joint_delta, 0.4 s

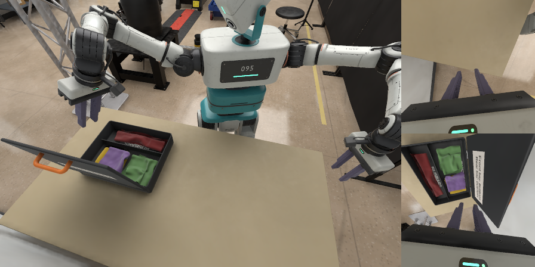R joints 11 121 7 104 -83 105 -41, 329 -560 361, 1 -47 -88, 78 -56 30, 30. L joints 114 49 -117 90 105 -82 -53, 505 303 152, 0 0 -100, -100 -1 0, 40. Torso joints 394. Base. Camera 746 -230 780, -61 4 -79, 10 99 -2

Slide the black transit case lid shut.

R351619539376526431364500 L499499500499501500499500 B500500500
